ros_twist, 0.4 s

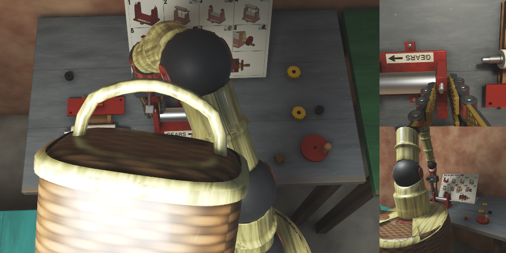R 507 106 117, -1 0 -100, 21 98 -1, 19. Base. Camera -95 162 1414, 37 -10 -92, -25 -97 0

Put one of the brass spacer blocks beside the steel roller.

twist: {linear: {x: 0.001, y: 0.001, z: -0.009}, angular: {x: 0.01, y: 0.00, z: -0.02}}
gripper: {position: 0.030}
cmd_vel: {linear: {x: 0.000, y: 0.000}, angular: {z: 0.000}}
